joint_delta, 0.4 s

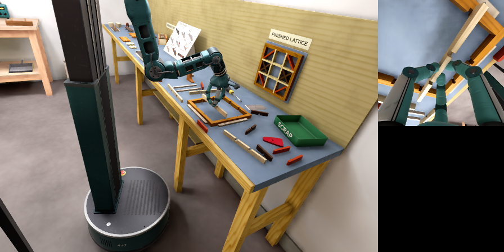R joints -7 7 105 10 -79 164, 455 64 916, -9 -4 -100, -91 -40 9, 13, tips 0 -11 153, 15 8 154, -15 8 154. Torso joints 787. Base. Camera 217 -885 1393, 11 83 -55, 99 -7 10

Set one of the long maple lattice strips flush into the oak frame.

R493497490494514506487t500520489i485492492m515492492 B500500500
